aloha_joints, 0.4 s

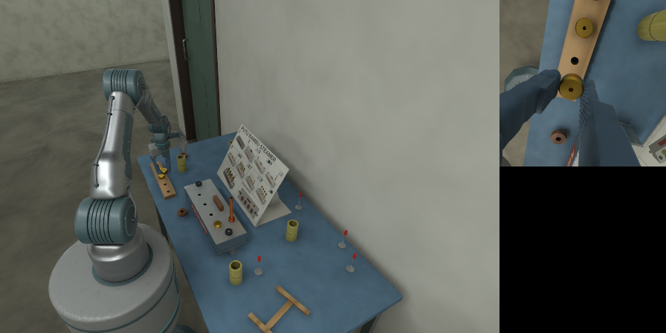R joints -63 48 93 0 38 153, 303 534 117, 1 1 -100, 100 1 1, 30. Torso joints 271. Base. Camera 87 -681 1009, 38 70 -60, 88 -47 1
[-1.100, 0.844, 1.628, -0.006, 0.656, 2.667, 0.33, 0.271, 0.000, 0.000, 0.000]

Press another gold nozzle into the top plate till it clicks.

[-0.992, 0.689, 1.832, 0.009, 0.613, 2.538, 0.00, 0.271, 0.000, 0.000, 0.000]
